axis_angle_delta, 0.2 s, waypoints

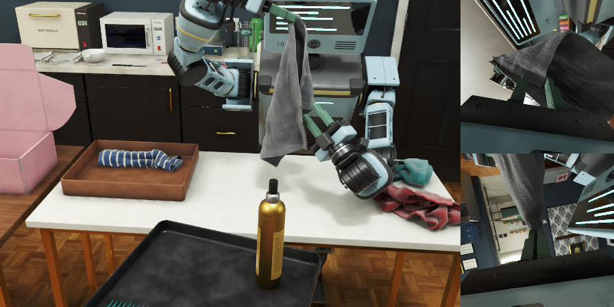R 486 -85 1302, -15 91 -39, -99 -17 -1, 4. L 524 -16 1063, -64 -56 53, -23 -51 -83, 32. Base. Camera 1670 -121 1477, -90 -9 -43, -10 99 1

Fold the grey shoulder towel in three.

right position: 0.1 0.0 -0.2; rotation: 0.00 1.00 -0.02 0.1; gripper: 0.4
left position: 0.1 0.0 -0.8; rotation: 0.23 0.97 0.08 0.7
base: 0.0 0.0 0.0
